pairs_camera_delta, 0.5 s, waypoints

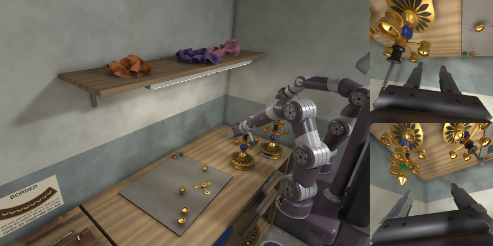R 532 -106 1324, -35 49 80, -83 22 -51, 94. L 282 73 1286, -27 35 90, -93 14 -33, 42. Base. Camera 843, 2 -90 -43

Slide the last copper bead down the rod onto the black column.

R: position x=-1 y=+0 z=+1 rotation rx=+0.0 ry=+0.0 rz=-0.1 | L: position x=-190 y=+41 z=+69 rotation rx=+0.2 ry=-13.9 rz=-6.0
